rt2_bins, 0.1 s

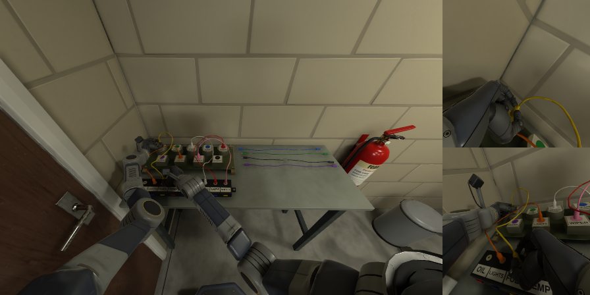R 557 231 56, 9 79 -61, 100 -9 2, 2, tips 18 34 106, 19 57 107, 6 44 64, -10 43 57, -22 41 52. L 802 284 86, 66 -65 -38, -71 -70 -3, 1, tips 18 -34 106, 19 -56 108, 7 -44 64, -10 -42 58, -22 -41 53. Base. Camera 118 -6 625, 75 -6 -66, -8 -100 0

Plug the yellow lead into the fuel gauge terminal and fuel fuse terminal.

0 128 128 127 125 128 128 255 128 131 126 129 125 127 128 128 129 128 128 129 128 128 128 128 128 127 128 128 128 255 128 125 126 128 131 126 128 128 129 128 128 128 128 128 128 128 128 128
